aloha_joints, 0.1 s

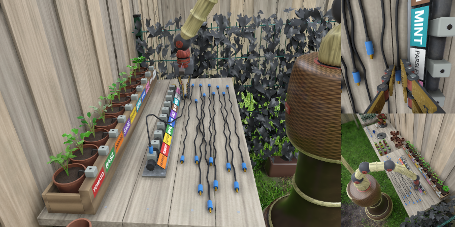R joints 23 39 41 63 -6 34 72, 633 -272 21, 0 -7 -100, 100 0 0, 12. Torso joints 312. Base. Camera 524 1026 579, 13 -88 -45, -99 -11 -7
[0.398, 0.688, 0.724, 1.098, -0.113, 0.598, 1.263, 0.09, 0.312, 0.000, 0.000, 0.000]

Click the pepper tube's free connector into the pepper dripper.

[0.399, 0.669, 0.718, 1.109, -0.099, 0.619, 1.253, 0.00, 0.312, 0.000, 0.000, 0.000]
